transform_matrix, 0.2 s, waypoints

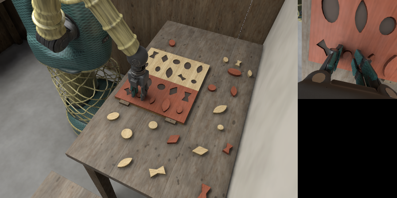R 546 -227 38, 0 0 -100, 100 4 0, 37. Base. Camera 906 -813 852, -29 55 -78, 88 47 0
matrix: -0.041 0.999 0.001 0.546 0.999 0.041 -0.001 -0.227 -0.001 0.001 -1.000 0.038; gripper: 0.037
base: 0.000 0.000 0.000

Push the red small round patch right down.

matrix: -0.040 0.999 0.001 0.546 0.999 0.040 -0.001 -0.227 -0.001 0.001 -1.000 0.053
